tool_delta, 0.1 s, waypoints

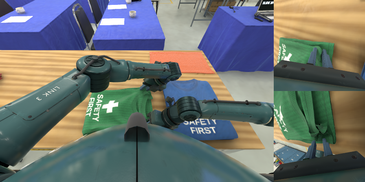R 45 476 166, -54 84 -1, 84 54 0, 23. L 39 478 389, -51 83 24, 85 53 -1, 18. Base. Head 0 52. Camera 1314, 0 79 62, 100 0 0

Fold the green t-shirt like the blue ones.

R500502475476499500517 L506502476477491496521 B500499500 E505499
